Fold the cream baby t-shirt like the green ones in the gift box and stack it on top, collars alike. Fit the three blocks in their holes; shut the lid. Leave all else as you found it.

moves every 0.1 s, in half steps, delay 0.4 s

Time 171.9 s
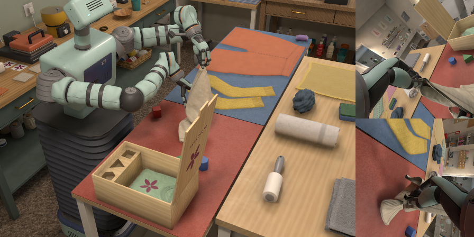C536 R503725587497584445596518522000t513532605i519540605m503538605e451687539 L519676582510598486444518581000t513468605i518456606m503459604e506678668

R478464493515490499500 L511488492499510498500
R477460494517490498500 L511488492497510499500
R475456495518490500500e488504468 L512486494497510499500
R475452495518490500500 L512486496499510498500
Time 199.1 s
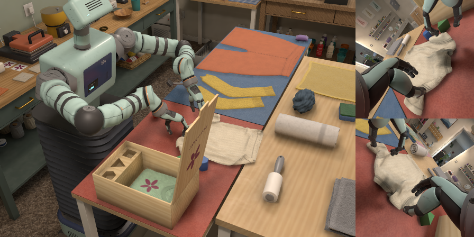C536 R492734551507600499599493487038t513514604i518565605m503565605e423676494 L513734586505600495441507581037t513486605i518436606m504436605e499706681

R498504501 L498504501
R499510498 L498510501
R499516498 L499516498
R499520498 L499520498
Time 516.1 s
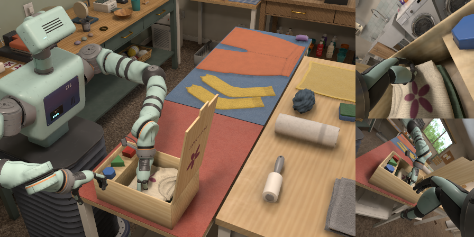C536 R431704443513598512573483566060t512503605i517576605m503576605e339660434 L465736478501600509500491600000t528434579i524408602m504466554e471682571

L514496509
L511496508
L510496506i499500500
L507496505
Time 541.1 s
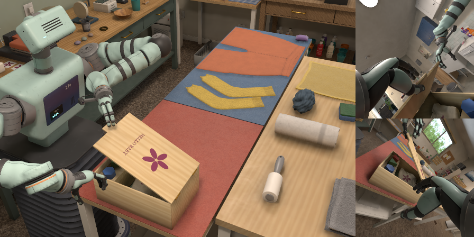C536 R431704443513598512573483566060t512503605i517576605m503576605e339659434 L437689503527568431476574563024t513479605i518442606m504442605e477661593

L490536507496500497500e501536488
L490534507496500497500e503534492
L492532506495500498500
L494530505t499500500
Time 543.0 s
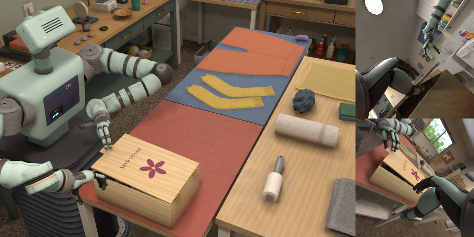C536 R431704443513598512573483566060t512503605i517576605m503576605e339660434 L432713505527561425479580557025t513480604i518442606m504442605e478688588

L499506503498500501500t499498500
L499508503
L499508503
L499508503499500498500t500498500
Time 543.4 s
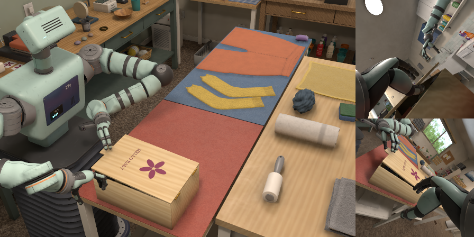C536 R431704443513598512573483566060t512503605i517576605m503576605e339660434 L432714505528560425479580556025t512480604i518442606m504442605e478689588

L499508503
L499508503497502499500t500498500
L499508503e499500498
L499508503e498500496
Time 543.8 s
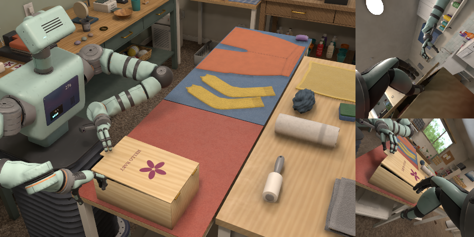C536 R431704443513598512573483566060t512503605i517576605m503576605e339660434 L432717505528560425479580556025t512480605i518442606m504442605e477692588

L499508503e497504499
L499508503497500499500t499498500e497506499
L499508503
L499506503
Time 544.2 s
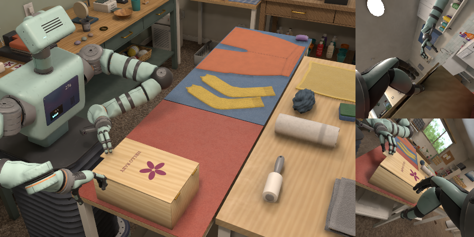C536 R431704443513598512573483566060t512503605i517576605m503576605e339660434 L432719506528558424480581555024t513479605i518442606m504442605e477693588

L499504503t500501500
L499504503
L499502503
hold
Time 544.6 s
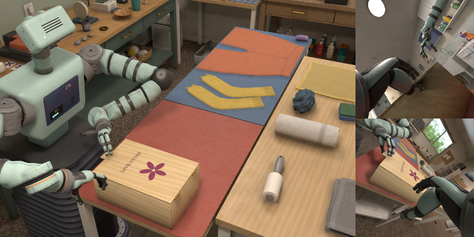C536 R431704443513598512573483566060t512503605i517576605m503576605e339660434 L432721505528557423480582554023t512478605i518442606m504442605e477694588

Li500501499
hold
hold
hold
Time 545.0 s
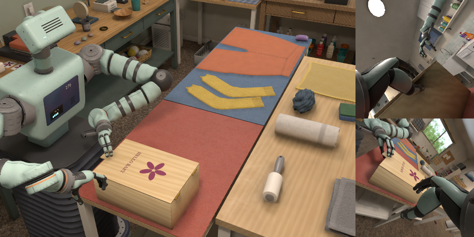C536 R431704443513598512573483566060t512503605i517576605m503576605e339660434 L432722505528557423480582554024t512479605i518442605m504442605e477695588

Li500502500e499532519
Le493566539
Lm499501501e488578547
Le481578546
Lt501502500i499500500m499500501e476576544
L502496508500504500500t501507500i500494500m500494500e486542539
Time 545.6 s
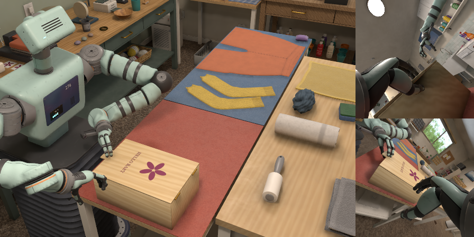C536 R431704443513598512573483566060t512503605i517576605m503576605e339660434 L432722505528558423480582554024t512479605i518442605m504441605e476702592

L503494514502508499500t501513500i500486500m500487499e504500529
L506492520503510501500t500517500i500482500m500482499e515472528
L507492521504512503500t500519500i500481500m501481499e518460531
L508490525505514502500t500519499i500483499m501482499e520452535
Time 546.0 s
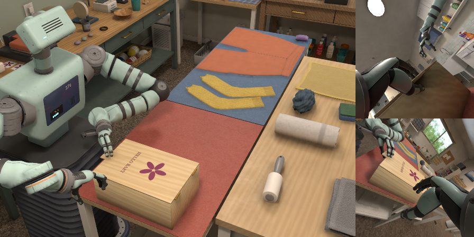C536 R431704443513598512573482566060t512503605i517576605m503576605e339660434 L432722506527558423481581555027t513480605i517441605m503440606e473716601

L511490526507514501500t500516498i500488499m501486500e520446539
L512490528510514502500i500492499m500491500e517446545
L512492528511516503500e486526577
L508494523513516502500e437630596
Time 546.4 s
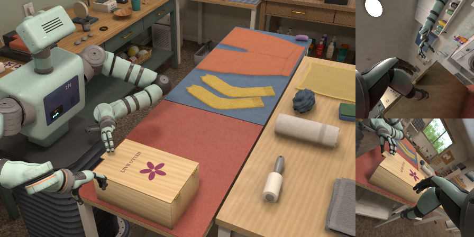C536 R431704443513598512573483566060t512503605i517576605m503576605e339660434 L433721510520561423485579559069t513501605i518419606m503419605e476708608

L514492527509514500500e390676587
L520486530504512500500e376656556
L520484530505508502500e366640511
L522486534510508502500e364622474
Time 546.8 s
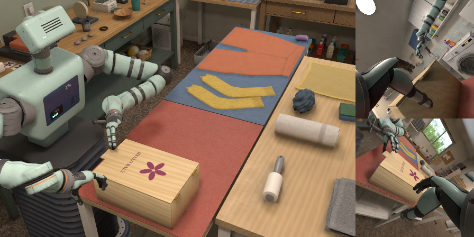C536 R431704443513598512573483566060t512503605i517576605m503576605e339660434 L435720515510568427491573567080t513511603i518412604m504410605e472715623

L525486539511512499500e368600440
L524484542512514498500e374578401
L526482541515512499500e452528430
L527480540515512499500e540482495
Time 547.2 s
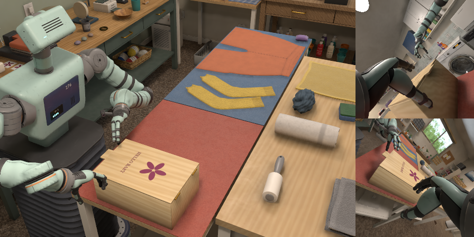C536 R431704443513598512573483566060t512503605i517576605m503576605e339660434 L440718522503572431496569572080t513511603i518412605m503410605e445745627

L530478541515510499500e576462528
L531478542515510499500e575456535
L529476539515508499500e566454536
L527476535513506500500e558454533
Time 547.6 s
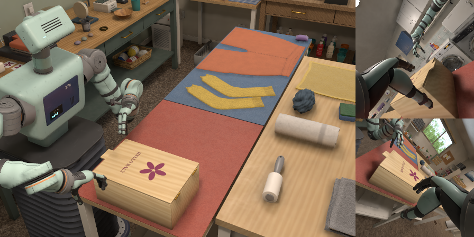C536 R431704443513598512573482566060t512503605i517576605m503576605e339660434 L445714531497579438504562579080t513511603i518412605m503410605e435752617

L526478534512504498500e550456531
L528478533512502498500e543456527
L531478529512502498500
L530478527512502498500
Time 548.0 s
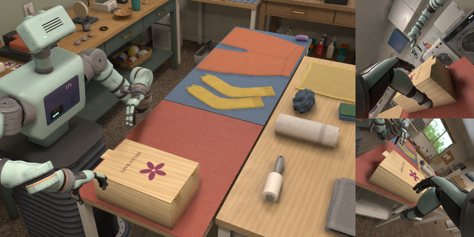C536 R431704443513598512573483566060t512503605i517576605m503576605e339659434 L452710539494585448510553584080t513511603i518412605m503410605e450742625

L529478525511504499500
L528480524511504499500
L524482521511502499500
L524480519510502497500
